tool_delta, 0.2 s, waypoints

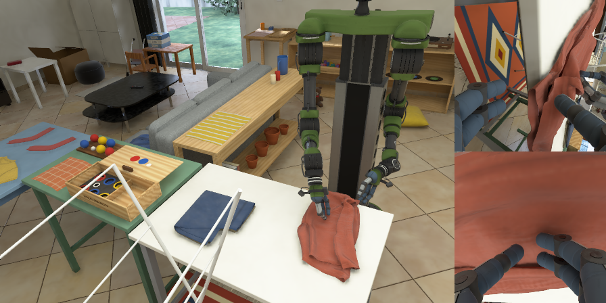R 326 1037 1118, 29 94 -18, 41 5 91, 13, tips 0 -16 146, 12 15 147, -12 14 146. L 526 1062 1246, -66 53 -53, -41 -85 -34, 52, tips 0 35 145, 12 -34 147, -12 -34 146. Base. Camera 1852, -5 52 85, 100 9 0

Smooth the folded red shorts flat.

R496500510500500500501t500500500i500500500m500500500 L500500500500500500501t500500500i500500500m500500500 B500500500
